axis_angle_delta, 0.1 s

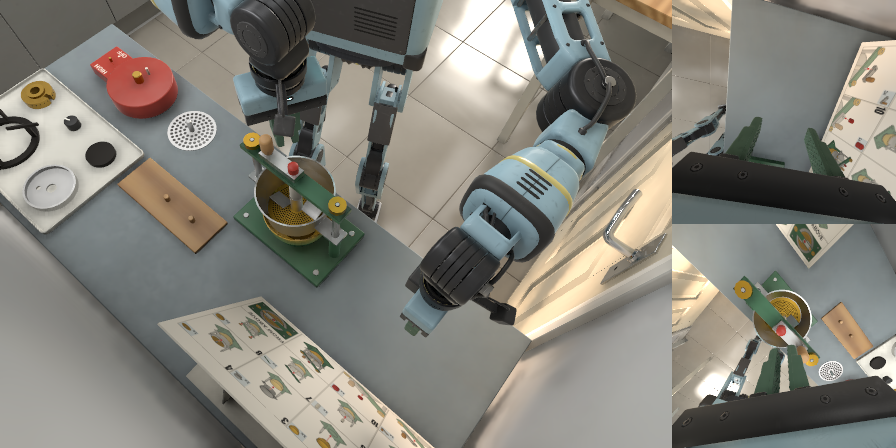R 451 26 306, 0 0 -100, 63 -78 0, 12. L 594 308 154, 0 0 -100, 93 -36 0, 60. Base. Camera 832 217 884, -42 -11 -90, -32 95 3

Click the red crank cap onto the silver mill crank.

right position: -2.4 -3.1 2.0; rotation: -0.99 0.16 0.00 0.5; gripper: 5.2
left position: -0.1 -0.1 -0.1; rotation: 0.44 0.90 -0.01 0.1
base: 0.0 0.0 0.0
